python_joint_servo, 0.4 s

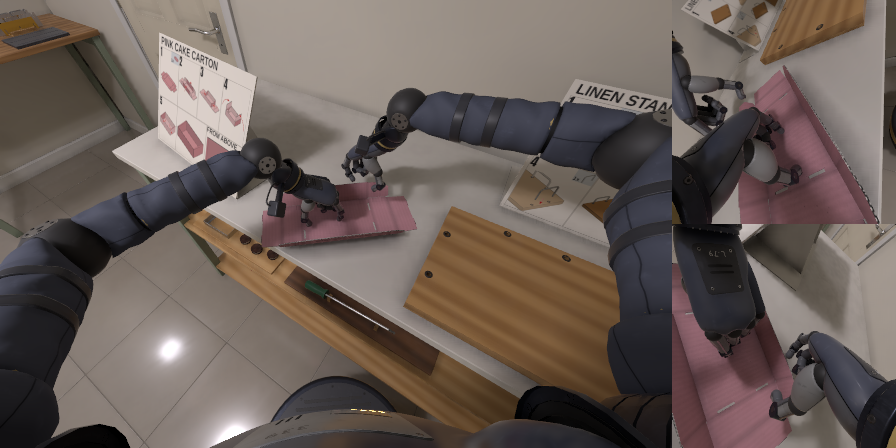R joints 92 35 -101 88 87 -56 15, 589 -107 60, -16 -12 -98, 74 64 -20, 36, tips 15 12 113, 15 82 115, 6 43 74, -10 40 66, -22 39 59. L joints 66 28 -75 93 83 -59 -28, 521 -1 17, 5 0 -100, -10 100 0, 38, tips 19 -13 123, 15 -88 126, 6 -44 74, -10 -41 66, -22 -39 60. Torso joints 693. Base. Head -4 53. Camera 125 -5 516, 60 -4 -80, -7 -100 0
right.servo_j([1.611, 0.604, -1.756, 1.537, 1.517, -0.970, 0.254])
right.gripper.move(0.036)
right.move_thumb(0.015, 0.012, 0.113)
right.move_index(0.015, 0.082, 0.115)
right.move_middle(0.006, 0.043, 0.074)
right.move_ring(-0.010, 0.040, 0.066)
right.move_little(-0.022, 0.039, 0.059)
left.servo_j([1.153, 0.492, -1.300, 1.615, 1.443, -1.037, -0.487])
left.gripper.move(0.038)
left.move_thumb(0.019, -0.013, 0.123)
left.move_index(0.015, -0.088, 0.126)
left.move_middle(0.006, -0.044, 0.074)
left.move_ring(-0.010, -0.041, 0.066)
left.move_little(-0.022, -0.039, 0.060)
torso.move(0.693)
base.move(0.000, 0.000, 0.000)
head.move(-0.072, 0.919)

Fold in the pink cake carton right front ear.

right.servo_j([1.563, 0.727, -1.696, 1.597, 1.688, -0.961, -0.182])
right.gripper.move(0.041)
right.move_thumb(0.015, 0.009, 0.116)
right.move_index(0.014, 0.086, 0.118)
right.move_little(-0.021, 0.040, 0.060)
left.servo_j([1.153, 0.521, -1.300, 1.709, 1.244, -1.019, -0.068])
left.gripper.move(0.051)
left.move_thumb(0.016, -0.001, 0.124)
left.move_index(0.015, -0.092, 0.126)
left.move_little(-0.021, -0.039, 0.060)
torso.move(0.692)
